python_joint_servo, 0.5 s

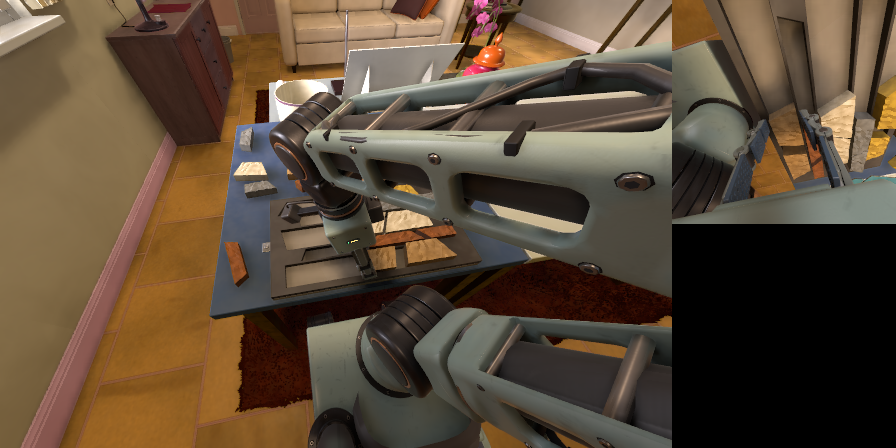R joints -26 -28 5 143 -12 75 125, 190 28 851, -1 -28 -96, 100 -1 0, 56. Torso joints 125. Base. Camera -8 122 1252, 58 -10 -81, -18 -98 0
arm.servo_j([-0.461, -0.492, 0.089, 2.488, -0.207, 1.303, 2.184])
arm.gripper.move(0.056)
torso.move(0.125)
base.move(0.000, 0.000, 0.000)

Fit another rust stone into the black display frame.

arm.servo_j([-0.669, -0.504, -0.059, 2.436, -0.261, 1.385, 2.263])
arm.gripper.move(0.055)
